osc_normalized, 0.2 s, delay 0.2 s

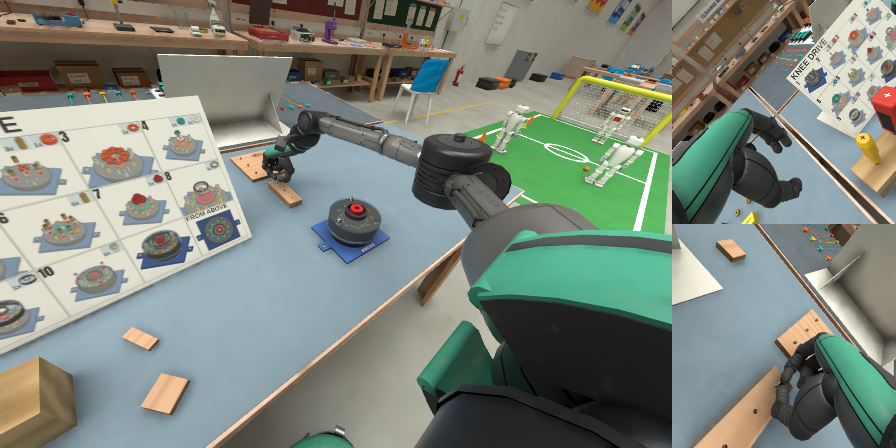R 696 -376 825, -1 0 -100, 94 33 -1, 0, tips 18 35 107, 19 54 108, 7 44 65, -10 41 58, -21 41 53. L 403 348 1120, 17 -6 -98, -92 34 -18, 40, tips 15 -19 125, 23 -75 126, 6 -74 125, -10 -41 66, -21 -39 60. Base. Head -42 33. Camera 156 -59 1230, 50 -56 -66, -65 -75 14

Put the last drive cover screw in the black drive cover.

[-0.111, -0.025, 0.146, 0.000, -0.001, 0.078, 1.00, 0.000, 0.000, 0.000, 0.000, 0.000, 0.000, 0.000, 0.000, 0.000, 0.000, 0.000, 0.000, 0.000, 0.000, 0.000, 0.000, 0.000, 0.000, 0.000, 0.000, 0.000, 0.16, 0.000, 0.000, 0.000, 0.000, 0.000, 0.000, 0.000, 0.000, 0.000, 0.000, 0.000, 0.000, 0.000, 0.000, 0.000, 0.000, 0.000, 0.000, 0.000, 0.000]
